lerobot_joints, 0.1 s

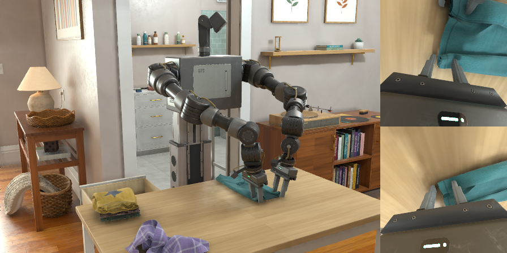R joints 74 4 -102 52 -63 6 49, 583 -57 818, -7 21 -98, -100 0 7, 39. L joints 75 4 -103 53 -63 7 50, 581 57 818, -7 -21 -98, -100 0 7, 39. Torso joints 806. Base. Camera 1830 -1005 1445, -87 45 -21, 46 89 -1
{"right_j1.pos": 74.0, "right_j2.pos": 4.3, "right_j3.pos": -101.9, "right_j4.pos": 52.1, "right_j5.pos": -63.4, "right_j6.pos": 6.1, "right_j7.pos": 49.3, "right_grip.pos": 35, "left_j1.pos": 74.5, "left_j2.pos": 4.4, "left_j3.pos": -103.4, "left_j4.pos": 52.9, "left_j5.pos": -62.6, "left_j6.pos": 7.2, "left_j7.pos": 50.1, "left_grip.pos": 36, "t1.pos": 805.9, "forward.pos": 0.0, "left.pos": 0.0, "turn_left.pos": 0.0}

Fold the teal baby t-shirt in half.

{"right_j1.pos": 73.9, "right_j2.pos": 4.3, "right_j3.pos": -102.1, "right_j4.pos": 52.2, "right_j5.pos": -63.3, "right_j6.pos": 6.1, "right_j7.pos": 49.0, "right_grip.pos": 35, "left_j1.pos": 74.3, "left_j2.pos": 4.6, "left_j3.pos": -103.3, "left_j4.pos": 53.5, "left_j5.pos": -62.5, "left_j6.pos": 6.8, "left_j7.pos": 50.4, "left_grip.pos": 36, "t1.pos": 805.9, "forward.pos": 0.0, "left.pos": 0.0, "turn_left.pos": 0.0}
